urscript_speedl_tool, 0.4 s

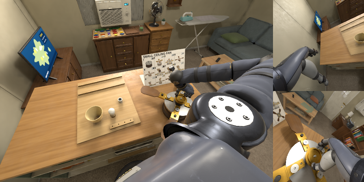R 307 567 432, -1 100 1, 99 0 16, 56, tips 15 11 124, 24 82 125, 6 83 125, -10 40 66, -21 39 60. L -465 277 -37, 0 100 0, 64 0 -77, 96, tips 15 12 123, 21 -106 124, 4 -106 125, -13 -107 122, -28 -104 102. Base. Head -40 50. Camera 761, 0 77 64, 100 0 0

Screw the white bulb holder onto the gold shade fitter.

speedl(in_tool([0.129, -0.204, -0.005, -0.01, -0.01, -0.18]), a=5) # right
rq_move(133) # right
set_thumb([0.000, 0.014, 0.000]) # right
set_index([-0.001, -0.008, 0.000]) # right
set_middle([0.000, -0.005, -0.001]) # right
set_ring([0.000, 0.000, -0.003]) # right
set_little([-0.001, -0.001, -0.002]) # right
speedl(in_tool([0.000, 0.000, 0.000, 0.00, 0.00, 0.00]), a=5) # left
rq_move(0) # left
set_thumb([0.000, 0.000, 0.000]) # left
set_index([0.000, 0.000, 0.000]) # left
set_middle([0.000, 0.000, 0.000]) # left
set_ring([0.000, 0.000, 0.000]) # left
set_little([0.000, 0.000, 0.000]) # left
set_base([0.000, 0.000, 0.000])
set_head([0.00, 0.00])
